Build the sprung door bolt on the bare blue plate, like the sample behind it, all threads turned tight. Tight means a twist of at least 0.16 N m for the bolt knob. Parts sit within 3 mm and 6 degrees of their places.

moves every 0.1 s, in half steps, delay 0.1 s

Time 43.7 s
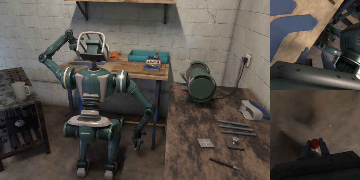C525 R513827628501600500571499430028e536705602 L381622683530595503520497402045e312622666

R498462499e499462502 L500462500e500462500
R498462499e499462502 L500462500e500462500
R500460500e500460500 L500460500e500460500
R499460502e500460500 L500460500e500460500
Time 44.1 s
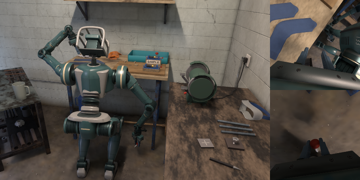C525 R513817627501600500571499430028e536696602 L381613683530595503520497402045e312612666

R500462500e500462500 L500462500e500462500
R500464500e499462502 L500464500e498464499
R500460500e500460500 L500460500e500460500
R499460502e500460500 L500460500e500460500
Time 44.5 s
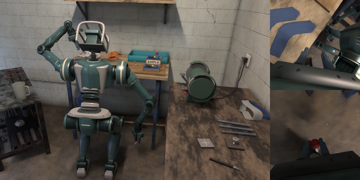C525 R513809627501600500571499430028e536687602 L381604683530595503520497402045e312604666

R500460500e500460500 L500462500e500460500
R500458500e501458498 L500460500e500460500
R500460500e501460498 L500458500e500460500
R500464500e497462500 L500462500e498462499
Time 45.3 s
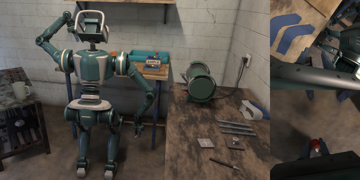C525 R513790628501600500571499430028e536667602 L381585683530595503520497402045e312584666

R500458500e501460498 L498460499e500460500
R501462498e500462500 L500462500e500462500
R500464500e499462502 L500462500e500462500
R500462500e500460500 L500460500e500460500
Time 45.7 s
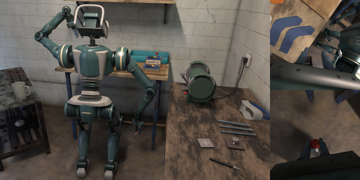C525 R513782628501600500571499430028e536660602 L381578683530595503520497402045e312577666

R500460500e500460500 L500462500e500460500
R500460500e500460500 L500462500e500460500
R500460500e500460500 L500460500e500460500
R500460500e500460500 L500458500e500460500
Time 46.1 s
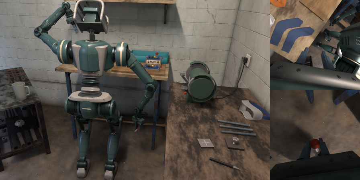C525 R513773628501600500571499430028e536652602 L381569683530595503520497402045e312569666

R500462500e500460500 L500462500e500462500
R500460500e500460500 L500460500e500460500
R500458500e500460500 L500460500e500460500
R500460500e500460500 L500462500e500460500
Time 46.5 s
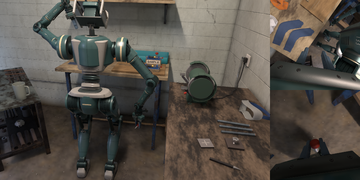C525 R513765628500600500571500430028e536643602 L381560683530595503520497402045e312560666

R500462500e500462500 L500462500e500462500
R499462502e499462502 L500462500e500462500
R500462500e499462502 L500462500e500460500
R500464500e497462500 L500464500e498462499
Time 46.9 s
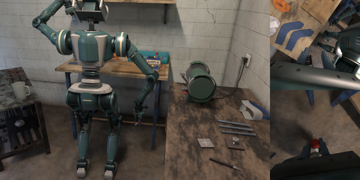C525 R513755628501600500571500430028e536632602 L381551683530595503520497402045e312549666

R500470500e493466502 L500470500e497466497
R500476500e495472503 L500476500e497470497
R500482500e497480503 L500482500e498480499
R500490500e500490500 L500490500e500490500
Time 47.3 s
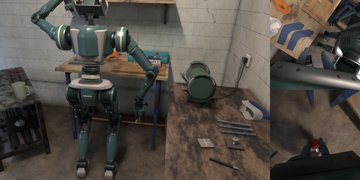C525 R513749628500600500571500430028e535626603 L381545683530595503520497402045e311543666

hold
L500498500
R500498500
hold
R500498500
B500500498
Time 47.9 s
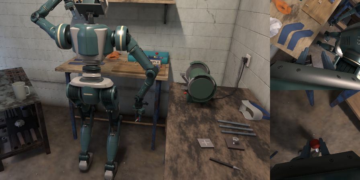C525 R513748628500600500571500430028e535626603 L381544683530595503520497402045e311542665

B500498489
B500496473
B500494458
B500492445
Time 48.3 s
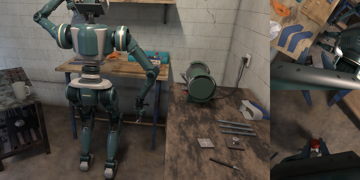C525 R515748623501600500567499426028e536626599 L387544685530595501515497401045e314542670

B500490436
B500489432
B501490433
B501491438
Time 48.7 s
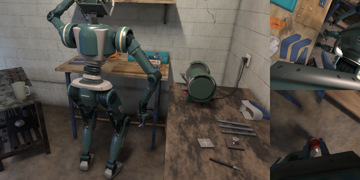C525 R521748604500600500551500414028e537625578 L408544691529595495495497400045e332542689

B500492447
B500494460
B500496475
hold
